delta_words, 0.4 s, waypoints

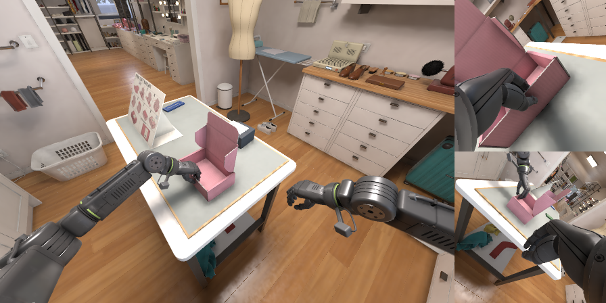R 203 457 258, -10 99 10, -70 -14 70, 4, tips 13 31 105, 18 47 105, 4 48 105, -10 48 102, -23 49 91. L -131 542 409, 12 99 6, -88 13 -46, 0, tips 14 -36 104, 17 -46 105, 3 -44 104, -11 -41 102, -23 -42 92. Base. Head 0 43. Camera 1403, 0 68 73, 100 0 0

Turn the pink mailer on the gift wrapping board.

R right 0 open 1t500499500i500501501l499500500 L right 25 up 1 away 6 ccw 20 open 1t504470481i499521490m501509495r502506497l500499500 B500500500
